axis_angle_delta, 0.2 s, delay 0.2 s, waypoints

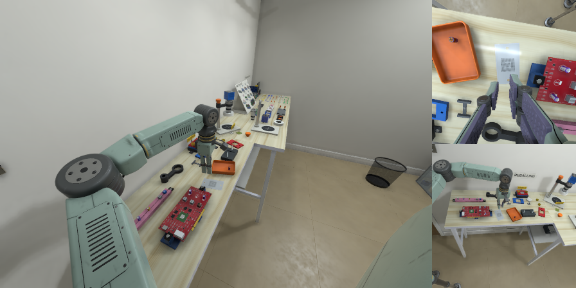R 684 -296 86, 1 0 -100, -66 75 -1, 18. Base. Camera 232 -49 521, 72 -46 -52, -54 -84 0

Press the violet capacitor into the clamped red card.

position: -1.1 10.2 0.0; rotation: 0.06 0.98 0.20 0.5
base: 0.0 0.0 0.0
